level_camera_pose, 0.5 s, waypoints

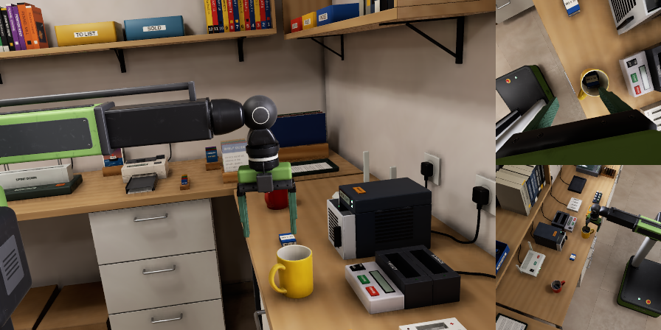R 15 380 859, 1 100 0, 100 -1 -6, 91. Camera 539, -2 26 97, 100 9 0
R504595465501600500600499494091

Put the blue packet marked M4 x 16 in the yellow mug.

R489595464501600500600499494110
